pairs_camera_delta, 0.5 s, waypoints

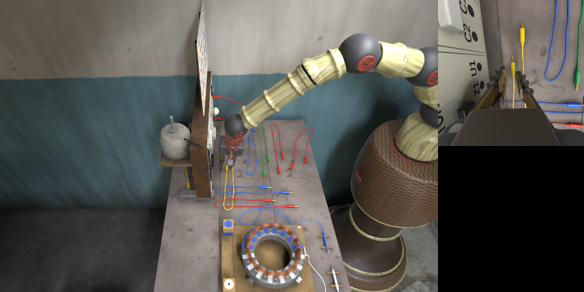R 31 78 1215, -10 52 85, 99 11 5, 22. Base. Camera 984, -3 -68 -73

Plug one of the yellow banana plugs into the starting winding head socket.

position x=+1 y=+1 z=+1 rotation rx=-0.2 ry=-0.3 rz=+0.0 | base forward=+0 left=+0 turn_left=+0.0
